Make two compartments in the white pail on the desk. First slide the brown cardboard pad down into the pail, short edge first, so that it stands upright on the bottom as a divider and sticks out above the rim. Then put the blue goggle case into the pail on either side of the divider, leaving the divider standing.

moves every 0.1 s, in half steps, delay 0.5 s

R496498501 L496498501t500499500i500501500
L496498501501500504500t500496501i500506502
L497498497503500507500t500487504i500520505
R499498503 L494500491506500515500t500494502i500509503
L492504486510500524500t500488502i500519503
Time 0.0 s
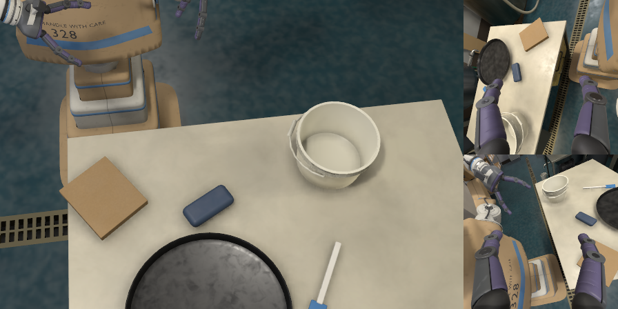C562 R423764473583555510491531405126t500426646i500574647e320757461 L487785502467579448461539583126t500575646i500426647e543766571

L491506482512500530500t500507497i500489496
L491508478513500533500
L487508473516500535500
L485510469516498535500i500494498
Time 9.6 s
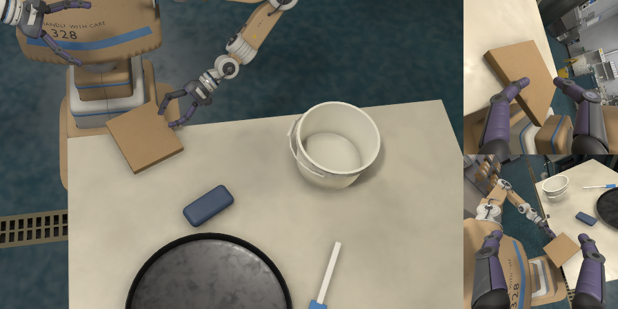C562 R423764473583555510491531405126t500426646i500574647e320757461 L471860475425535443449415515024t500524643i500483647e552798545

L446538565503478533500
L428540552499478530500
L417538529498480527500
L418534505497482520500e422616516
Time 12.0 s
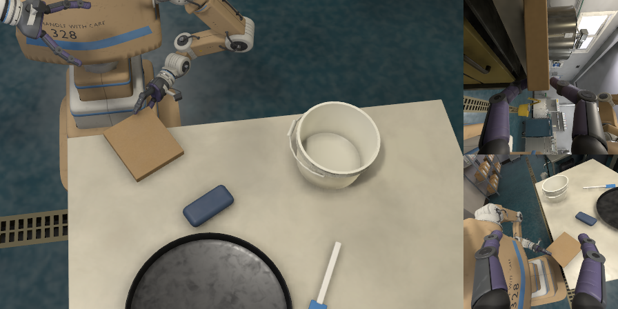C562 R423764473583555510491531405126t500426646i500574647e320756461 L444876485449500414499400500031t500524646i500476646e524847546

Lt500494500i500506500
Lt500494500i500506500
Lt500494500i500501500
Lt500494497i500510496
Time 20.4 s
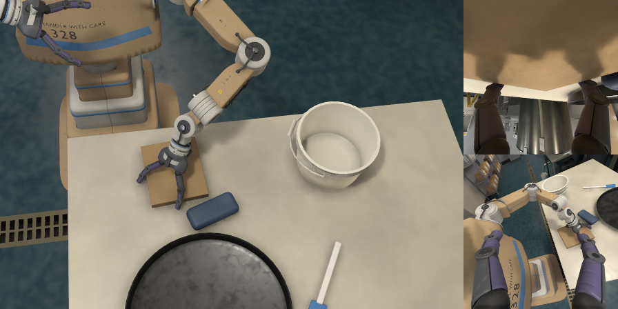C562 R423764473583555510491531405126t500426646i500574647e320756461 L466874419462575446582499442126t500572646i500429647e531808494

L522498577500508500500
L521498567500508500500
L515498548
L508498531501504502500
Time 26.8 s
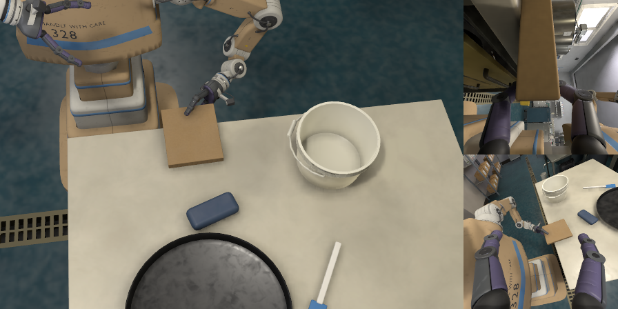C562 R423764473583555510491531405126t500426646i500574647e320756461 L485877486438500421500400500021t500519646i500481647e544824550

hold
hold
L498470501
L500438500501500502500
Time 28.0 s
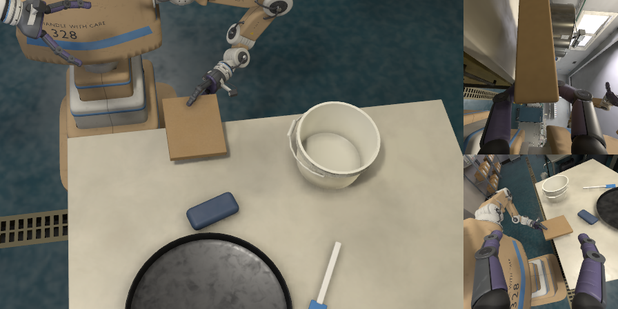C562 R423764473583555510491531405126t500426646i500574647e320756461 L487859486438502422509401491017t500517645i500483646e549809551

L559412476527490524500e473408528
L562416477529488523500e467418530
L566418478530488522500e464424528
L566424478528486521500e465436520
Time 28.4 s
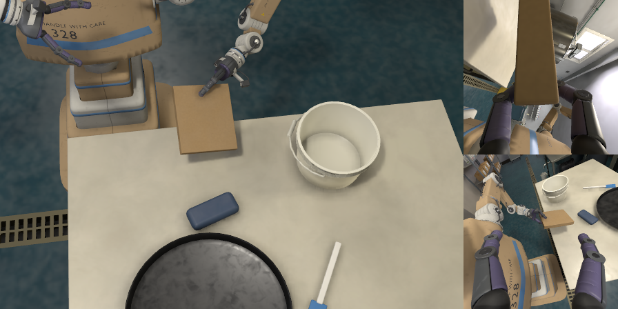C562 R423764473583555510491531405126t500426646i500574647e320757461 L497838482439506421528408471017t500517645i500483646e551785554

L569426474528484521500
L569432474528482521500
L574432475529480519500
L573438477529480519500
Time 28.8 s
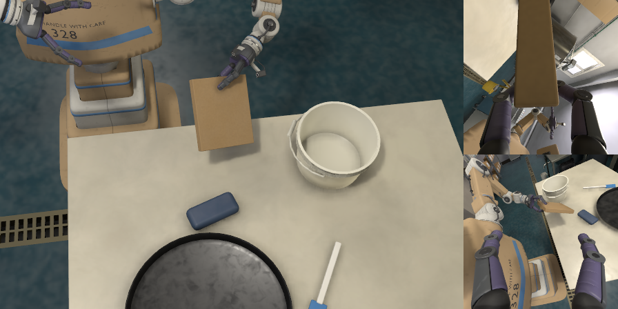C562 R423764473583555510491531405126t500426646i500574647e320756461 L509821477442513419545422456017t500517645i500483646e546763559

L573440477526478517500
L574446475526476517500
L578448475526476516500
L578454475526474516500
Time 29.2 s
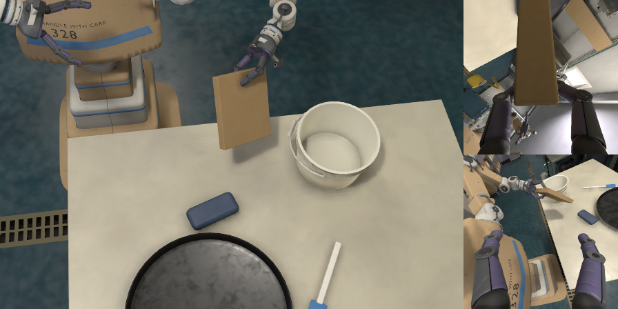C562 R423764473583555510491531405126t500426646i500574647e320756461 L524807472449522417560440447017t500517645i500483646e538752563

L576460476525474514500
L580462474525472514500
L583468475523470514500
L581474476522470513500
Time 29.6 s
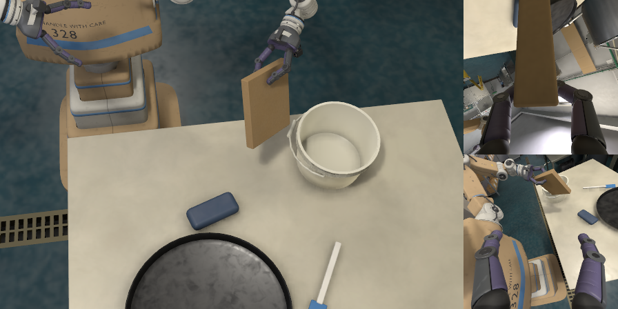C562 R423764473583555510491531405126t500426646i500574647e320756461 L540796466458533416574459447017t500517645i500483646e534746564

L585480475524470512500
L586486474523470510500
L587496476521468509500
L585502476519468510500
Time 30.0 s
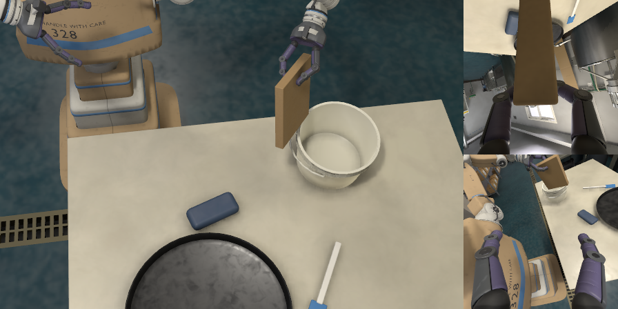C562 R423764473583555510491531405126t500426646i500574647e320756461 L557789461469545416587477456017t500517645i500483646e535745561

L580508479518470508500
L572516480515472505500
L552516485512478502500
L531510492507486501500
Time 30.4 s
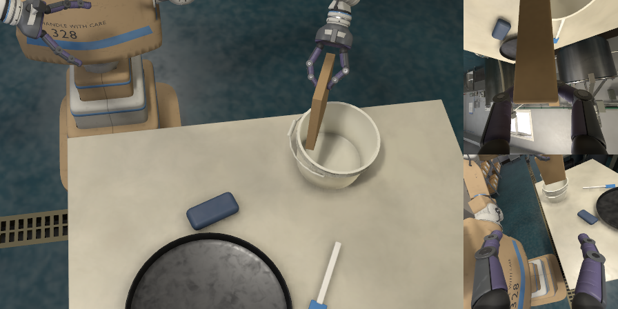C562 R423764473583555510491531405126t500426646i500574647e320756461 L576786455481556420596491472017t500517645i500483646e538747551

L514504497
hold
hold
hold
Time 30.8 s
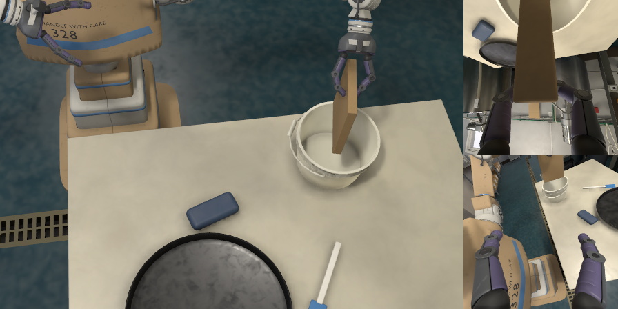C562 R423764473583555510491531405126t500426646i500574647e320756461 L592789451493565424600499491017t500517645i500483646e542751538

hold
hold
L495496504
L493494505
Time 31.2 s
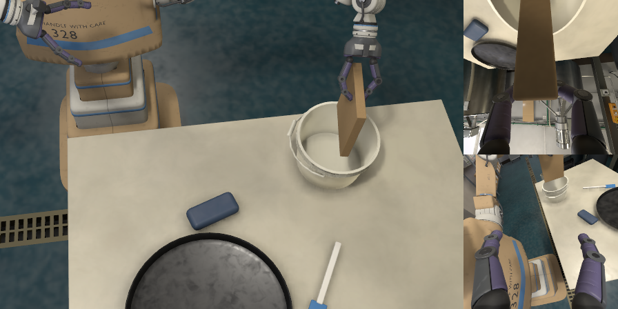C562 R423764473583555510491531405126t500426646i500574647e320756461 L595790449496567426600500495017t500517645i500483646e543754533

hold
hold
hold
L494526500500502500500
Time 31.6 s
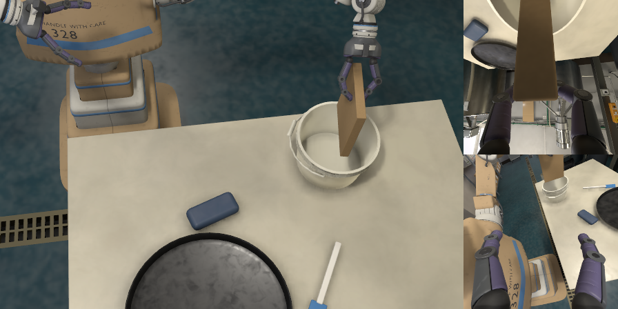C562 R423764473583555510491531405126t500426646i500574647e320756461 L595790449496567426600500495017t500517645i500483646e543754533

L493556499500504500500
L496576500
L497580503500502500500
L495584504500502500500
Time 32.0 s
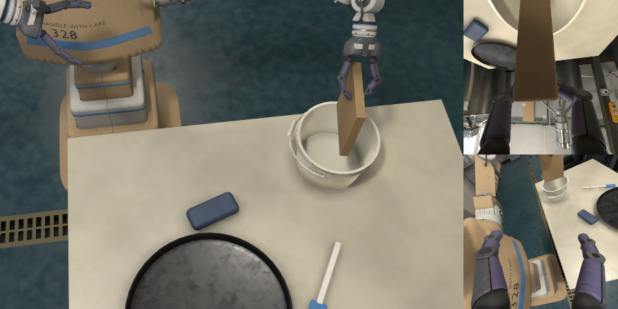C562 R423764473583555510491531405126t500426646i500574647e320756461 L595790450496567426600500495017t500517645i500483646e542753534

L495584504
L497584503
L498580505
L498570505500502500500
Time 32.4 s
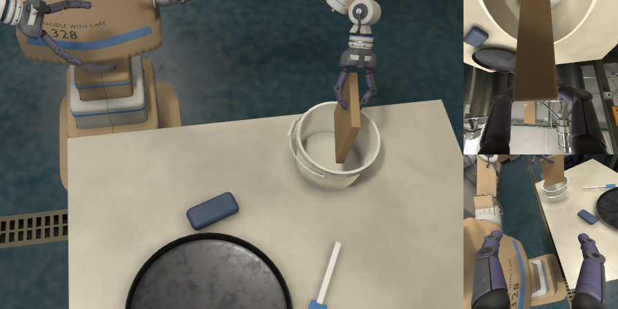C562 R423764473583555510491531405126t500426646i500574647e320756461 L595802449495567426600500493017t500517645i500483646e544756534

L497556503
L497540503
L497526503
L497520503
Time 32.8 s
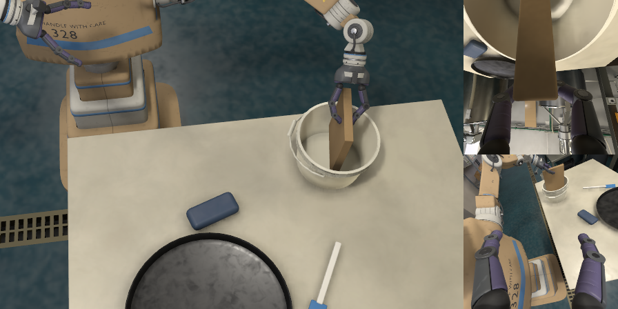C562 R423764473583555510491531405126t500426646i500574647e320756461 L595820449494567426600501492017t500517645i500483646e547763534

L497518503
L495510504
hold
L497502503502498499500
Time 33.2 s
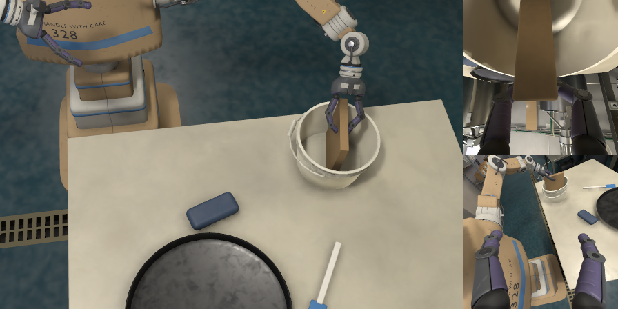C562 R423764473583555510491531405126t500426646i500574647e320756461 L595832449493567426600501491017t500517645i500483646e549770533

hold
hold
L497496503500500500500
hold
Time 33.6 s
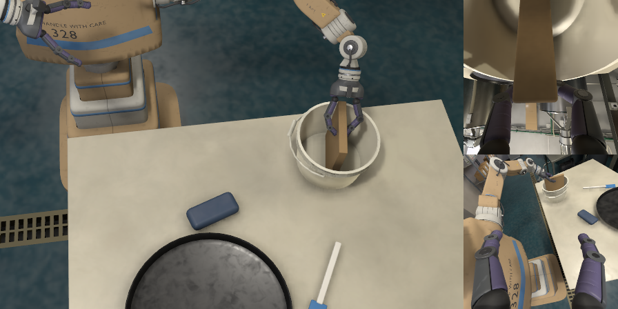C562 R423764473583555510491531405126t500426646i500574647e320756461 L595835449493567426600500491017t500517645i500483646e550772533

hold
hold
L497494503
hold
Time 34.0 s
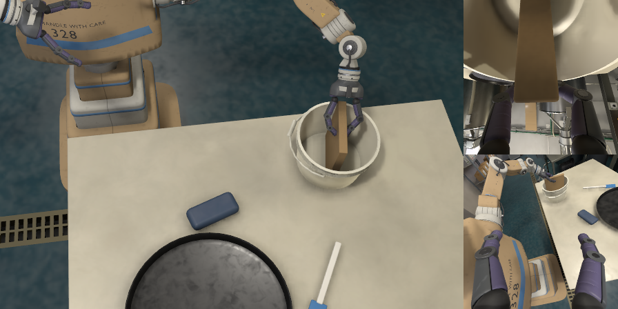C562 R423764473583555510491531405126t500426646i500574647e320756461 L595835449494567426600500491017t500517645i500483646e550771533

hold
hold
Lt500477489i500535480
L496498501t500488496i500518493
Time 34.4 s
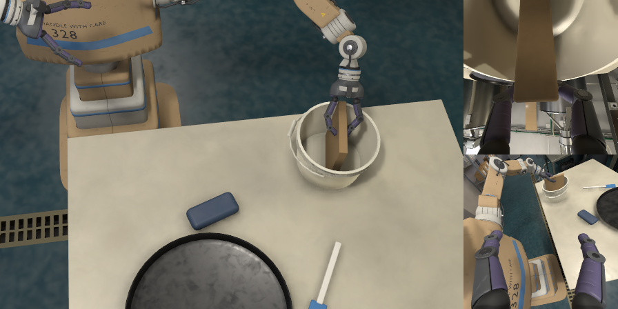C562 R423764473583555510491531405126t500426646i500574647e320756461 L595835449493567426600500491017t500517645i500483646e550771533

L494502502t500501500i500500501
Lt500502500i500498500
Lt500504500i500496500
Lt500509500i500490500
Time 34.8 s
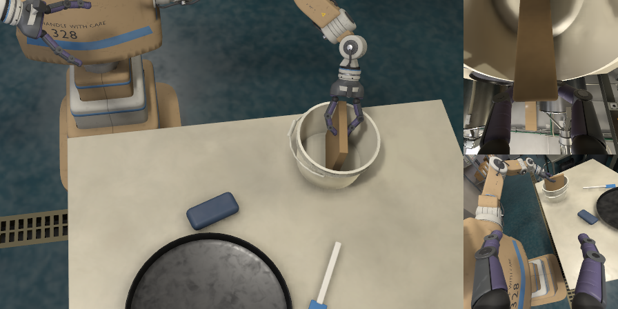C562 R423764473583555510491531405126t500426646i500574647e320756461 L595835449493567426600500491017t500517645i500483646e550771533

L497496503t500510500i500490500
Lt500506500i500493500
hold
hold
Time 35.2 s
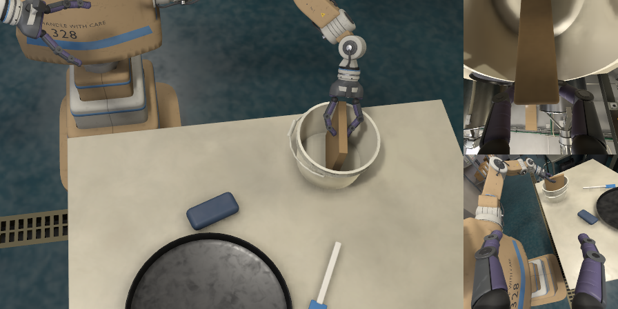C562 R423764473583555510491531405126t500426646i500574647e320756461 L595835449494567426600500491022t500520646i500481647e550771533

L497492503t500502500i500498500
L498474512t500514500i500487500
L497450520t500518500i500482500
L497426531
